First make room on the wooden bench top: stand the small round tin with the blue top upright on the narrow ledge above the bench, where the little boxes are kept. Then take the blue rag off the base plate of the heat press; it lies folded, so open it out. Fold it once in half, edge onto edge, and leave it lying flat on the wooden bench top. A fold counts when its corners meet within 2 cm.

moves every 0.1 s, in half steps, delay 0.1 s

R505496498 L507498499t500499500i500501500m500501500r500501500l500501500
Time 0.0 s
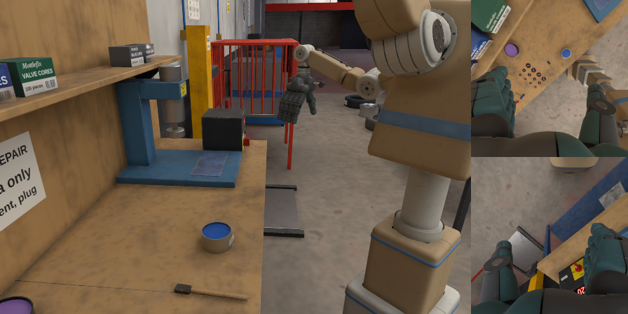C522 R574591607501600500423500437156t500404681i543593684m514593684r486593684l457593684e633548552 L453474417499600500578501563156t500597680i543407683m514407683r486407683l457407683e527438392

L506506505t500494500i500506500m500506500r500506500l500506500
L502520514504498500500t500488500i500512500m500512500r500512500l500512500
L495542529510498498500t500488500i500512500m500512500r500512500l500512500
L489562541513498495500t500490500i500511500m500511500r500511500l500511500
R503498499 L487580551516494494500t500490499i500504500m500504500r500504500l500504500
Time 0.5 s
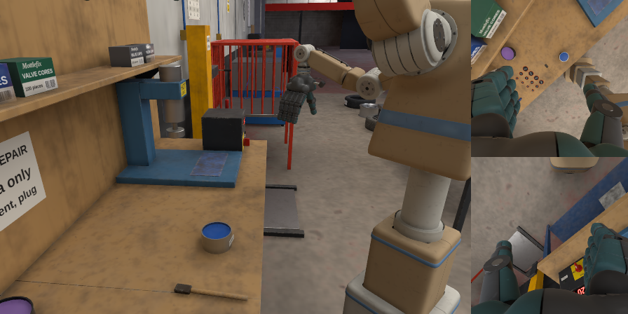C522 R575591607501600500423500437156t500404681i543593684m514593684r486593684l457593684e632548552 L450483424502600505577495564138t500584681i543420684m514420684r486420684l457420684e525440392

L489592559520490492500t500497500i500504500m500504500r500504500l500504500
L495598562522488491500t500497500i500504500m500504500r500504500l500504500
L499598562523484489500t500501500i500499500m500499500r500499500l500499500
L505600560524480487500t500492501i500502500m500502500r500502500l500502500
L509600555524476487500t500499500
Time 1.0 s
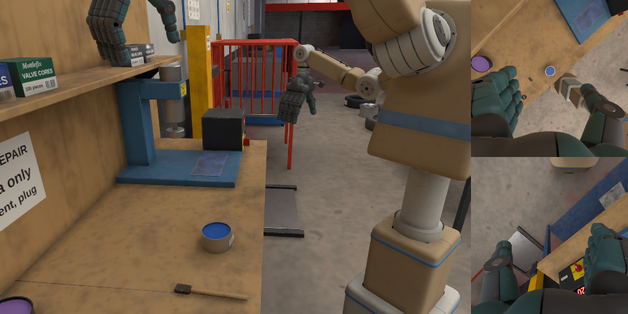C522 R574591607501600500423500437156t500404681i543593684m514593684r486593684l457593684e633548552 L448511442511596524567475570130t500579681i543423684m514423684r486423684l457423684e519446392

L514602553525470485500t500497500i500501500m500501500r500501500l500501500
L516604550524466483500t500486502i500506501m500506501r500506501l500506501
L518602542522462482500t500499500i500501500m500501500r500501500l500501500
L521600535520458481500t500490501i500505500m500505500r500505500l500505500
L522594524517456479500t500504498i500498499m500498499r500498499l500498499
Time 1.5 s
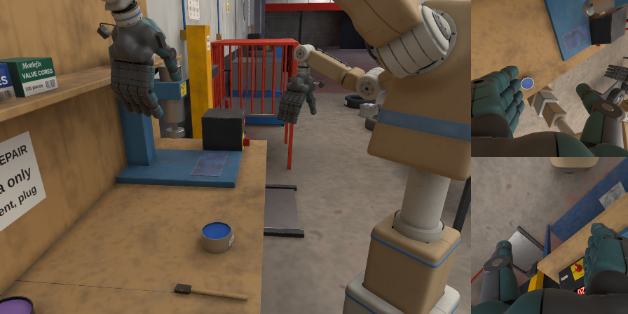C522 R574591607501600500423500437156t500404681i543593684m514593684r486593684l457593684e633548552 L450537454515588545540453579119t500572682i543428684m514428684r486428684l457428684e514452391

L522586515514456480500t500505498i500498499m500498499r500498499l500498499
L521584508511454481500
L522580500508454479500i500499500m500499500r500499500l500499500
L522578491505454480500
L523576484502454481500
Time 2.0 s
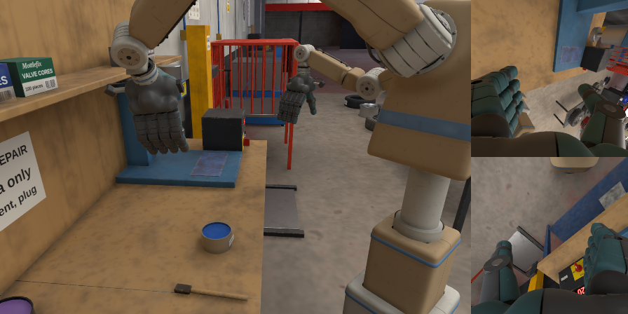C522 R574591607501600500423500437156t500404681i543593684m514593684r486593684l457593684e633548552 L455562458511580559494441581124t500576680i543426683m514426683r486426683l457426683e510459388

L525574476499454479500
L526572468497454479500
L528566465495456482500
L529558463494460484500
L526544468493468486500
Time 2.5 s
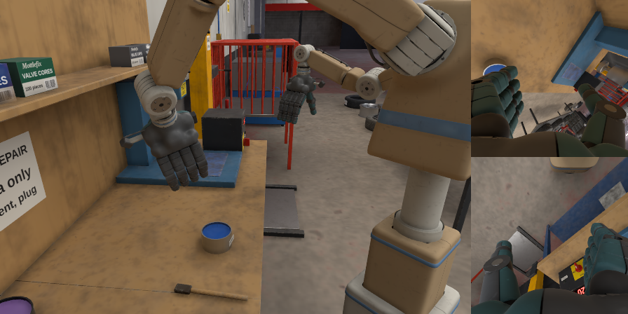C522 R574591607501600500423500437156t500404681i543593684m514593684r486593684l457593684e633548552 L460584452500580561451447569124t500576680i543426684m514426684r486426684l457426684e507465385

L520528476494480490500
L513512486496488494500
L508500493
hold
hold
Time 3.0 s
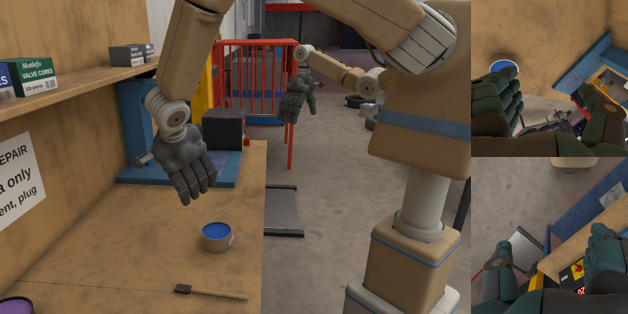C522 R574591607501600500423500437156t500404681i543593684m514593684r486593684l457593684e633548552 L463591448497581558438453563124t500576680i543426684m514426684r486426684l457426684e507468385

hold
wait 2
L502490496499498502500
L498490495500496504500
L495488493499494506500
L489486490498492508500
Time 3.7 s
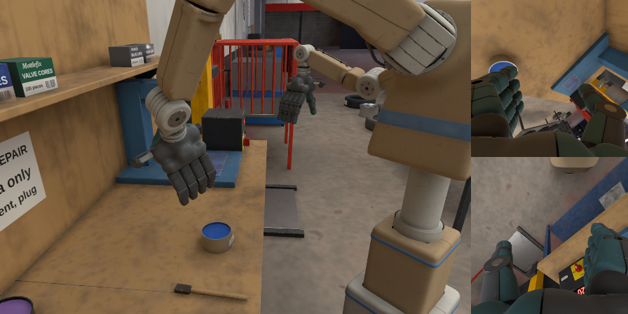C522 R574591607501600500423500437156t500404681i543593684m514593684r486593684l457593684e633548552 L461590447493581558438451561124t500576680i543426684m514426684r486426684l457426684e507468383

L485486489499488511500
L484486488500486513500
L483482485500484513500
L481480484498480513500
L481480484498478514500
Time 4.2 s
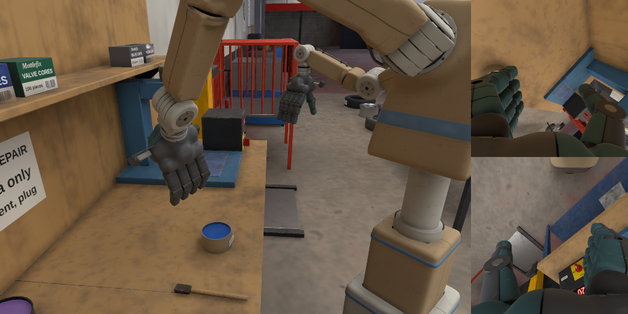C522 R574591607501600500423500437156t500404681i543593684m514593684r486593684l457593684e633548552 L454589445476580555436444553124t500576680i543426684m514426684r486426684l457426684e509470374

L484478483497478516500
L488478483499478515500
L490476484499476515500
L496474485498474513500e510534456
L502474486499474511500e509542458
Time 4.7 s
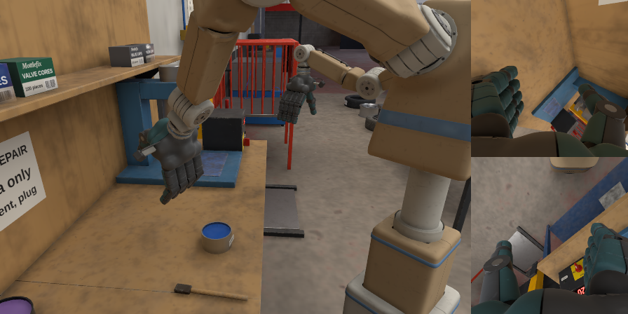C522 R574591607501600500423500437156t500404681i543593684m514593684r486593684l457593684e632548552 L448586443455576546434437541124t500576680i543426684m514426684r486426684l457426684e512476363

L507482481502468505500e509552458
L508496470511458496500e513568455
L512516461519450487500e516582452
L518530458524446483500e520598454
L528536465524448478500e522608459
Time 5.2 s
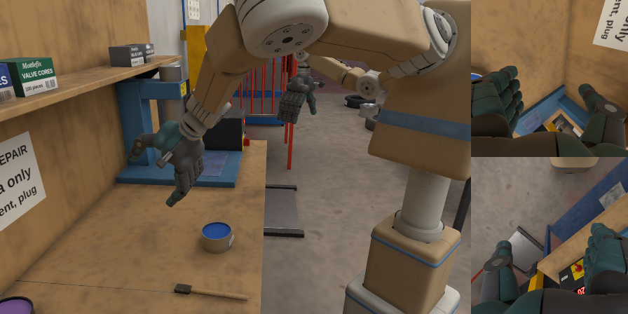C522 R574591607501600500423500437156t500404681i543593684m514593684r486593684l457593684e632548552 L448588437443575533422438507124t500576680i543426684m514426684r486426684l457426684e515492351

L534540474523450475500e524618467
L541544484521450475500
L547546494521452475500
L551542500518458476500
L553540505517462475500
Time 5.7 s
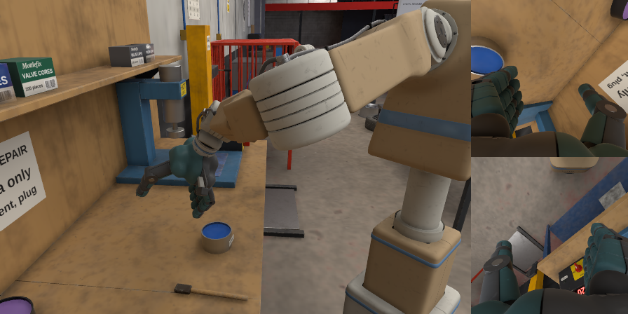C522 R574591607501600500423500437156t500404681i543593684m514593684r486593684l457593684e632548552 L458601432448582523419461456124t500576680i543426684m514426684r486426684l457426684e521519343

L555538511515464474500
L555534515512468475500
L553530519511472477500
L550526520510474478500
L547520518509478482500
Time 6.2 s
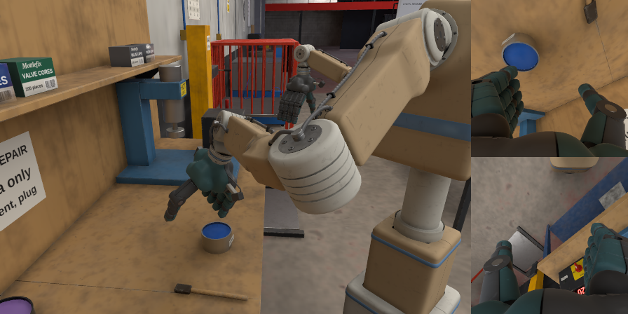C522 R574591607501600500423500437156t500404681i543593684m514593684r486593684l457593684e632548552 L473612436461590520431486429124t500576680i543426684m514426684r486426684l457426684e528541346

L542514518506482483500
L537510515505486485500
L532508513503490488500
L523504509502492492500
L514500507
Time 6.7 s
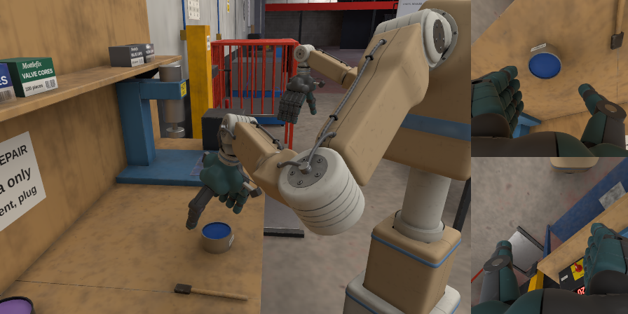C522 R574591607501600500423500437156t500404681i543593684m514593684r486593684l457593684e632548552 L483617441471594519442499419124t500576680i543426684m514426684r486426684l457426684e533554350

L508498502501498498500
hold
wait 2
L503496499
hold
L504492500
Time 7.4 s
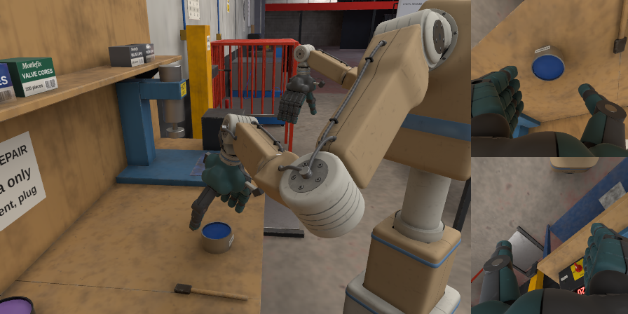C522 R574591607501600500423500437156t500404681i543593684m514593684r486593684l457593684e632548552 L484617441472594519443500418124t500576680i543426684m514426684r486426684l457426684e533556351

L505492498
hold
hold
hold
L504510500t500495500i500505500m500505500r500505500l500505500
L505526503
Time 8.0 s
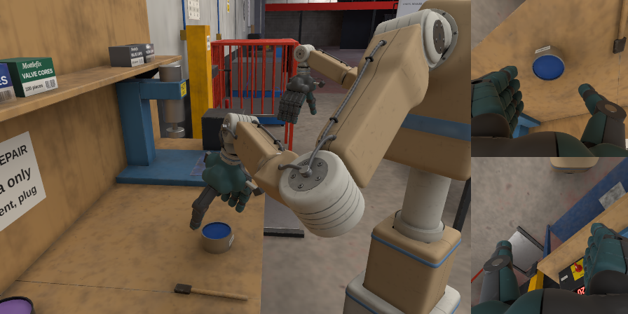C522 R574591607501600500423500437156t500404681i543593684m514593684r486593684l457593684e632548552 L484617441472594519443500418124t500576680i543426684m514426684r486426684l457426684e534557352

L507538503t500495500i500505500m500505500r500505500l500505500
L507544503t500499500i500501500m500501500r500501500l500501500
L506542501t500492501i500503500m500503500r500503500l500503500
L504536500t500497500
L504534500t500492500i500503500m500503500r500503500l500503500
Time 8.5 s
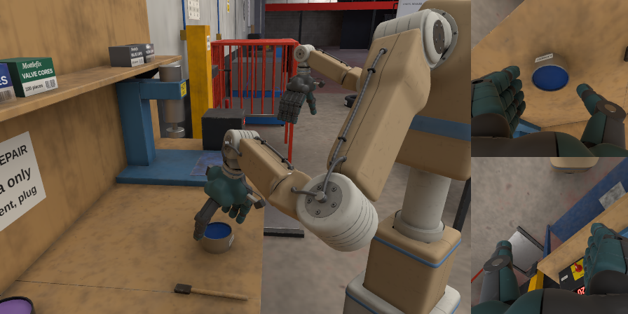C522 R574591607501600500423500437156t500404681i543593684m514593684r486593684l457593684e632548552 L485629442472594519443500418113t500570680i543432683m514432683r486432683l457432683e543568356

L503534499t500485501i500507501m500507501r500507501l500507501
L503530499t500501500i500501500m500501500r500501500l500501500
L503524499
L503512499
hold
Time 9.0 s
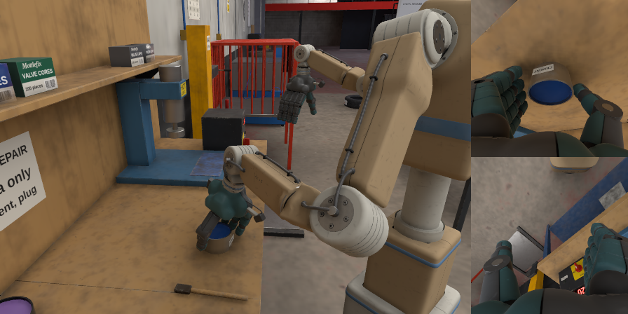C522 R574591607501600500423500437156t500404681i543593684m514593684r486593684l457593684e632548552 L485638442472594519443500418104t500565681i543435684m514435684r486435684l457435684e548573359

hold
hold
Lt500498500i500503500m500503500r500503500l500503500
Lt500492500i500508500m500508500r500508500l500508500
Lt500489500i500512500m500512500r500512500l500512500
Lt500489500i500512500m500512500r500512500l500512500
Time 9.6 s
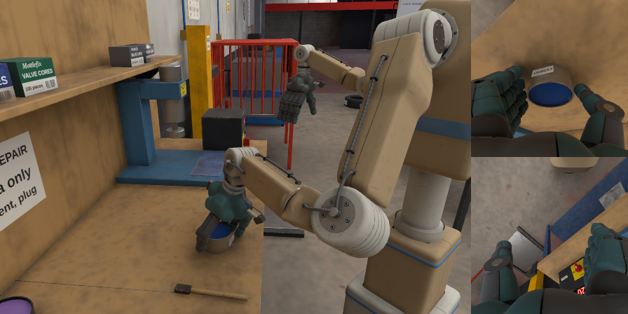C522 R574591607501600500423500437156t500404681i543593684m514593684r486593684l457593684e632548552 L485638442472594519443500418101t500565681i543439684m514439684r486439684l457439684e548573359

Lt500489500i500512500m500512500r500512500l500512500
Lt500489500i500505500m500505500r500505500l500505500
Lt500501500i500505500m500505500r500505500l500505500
Lt500498500i500501500m500501500r500501500l500501500
Lt500492500i500503500m500504500r500503500l500503500
Lt500485498i500505499m500505499r500505499l500505499
Lt500484498i500506499m500506499r500506499l500506499
Lt500484498i500507499m500507499r500507499l500507499
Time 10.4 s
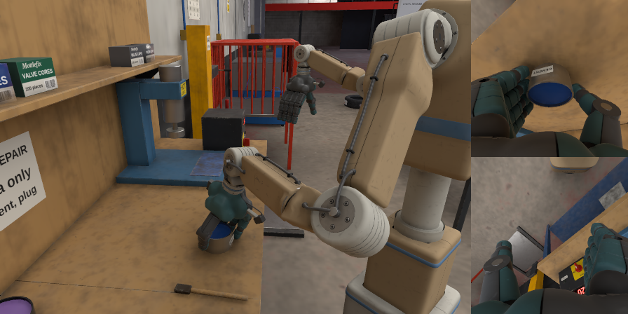C522 R574591607501600500423500437156t500404681i543593684m514593684r486593684l457593684e632548552 L485638442472594519443500418079t500555680i543450683m514450683r486450683l457450683e548573359

Li500508500m500508500
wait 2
L503478499
L502458501
L492440507
L481430513501500503500
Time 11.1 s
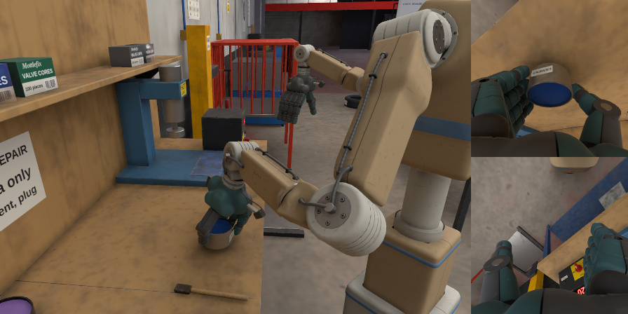C522 R574591607501600500423500437156t500404681i543593684m514593684r486593684l457593684e632548552 L484631443472594519443500418079t500555680i543450683m514450683r486450683l457450683e543569357

L460426528503500504500
L441428540505500504500
L430430544504500506500
L431430542504500506500
L433426543505502507500
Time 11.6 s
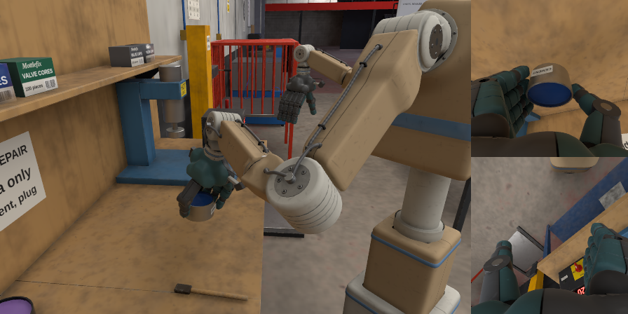C522 R574591607501600500423500437156t500404681i543593684m514593684r486593684l457593684e632548552 L468613453468592522443500418079t500555680i543450683m514450683r486450683l457450683e526560364

L435426542505502509500
L436424541503500508500
L440420538504500506500
L444412533504500506500
L450408530504500506500
